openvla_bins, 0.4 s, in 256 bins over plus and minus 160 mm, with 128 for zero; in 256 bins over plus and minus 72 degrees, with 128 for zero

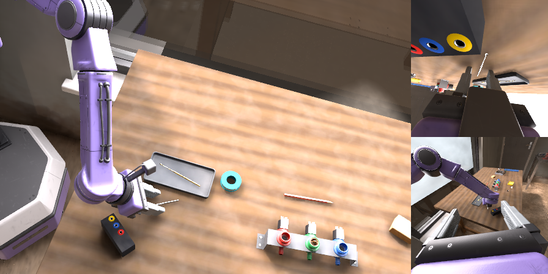R -455 -22 870, 90 7 44, 24 76 -61, 94. L -121 157 1170, 50 31 81, -27 -83 48, 36. Camera 1102, 11 -53 -84

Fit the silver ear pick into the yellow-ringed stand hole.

128 128 128 128 128 128 255 128 128 128 128 128 128 1
